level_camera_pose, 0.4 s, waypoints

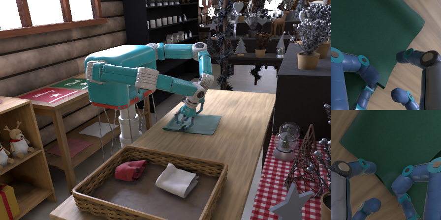R 50 611 1341, -37 92 16, 81 40 -43, 36, tips 0 -26 120, 19 0 91, 0 23 123, -19 0 91. L 124 613 1546, -37 91 16, -81 -41 43, 37, tips 0 27 121, 19 0 91, 0 -23 123, -19 0 91. Base. Camera 1445, -2 36 93, 100 7 0
R513653585463592516581540457036t500500500i500500500m500500500r500500500 L531653637463591516419459543037t500500500i500500500m500500500r500500500 B500500500

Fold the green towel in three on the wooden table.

R522651581472595513584531456037t500499501 L540652633471595513416468544037
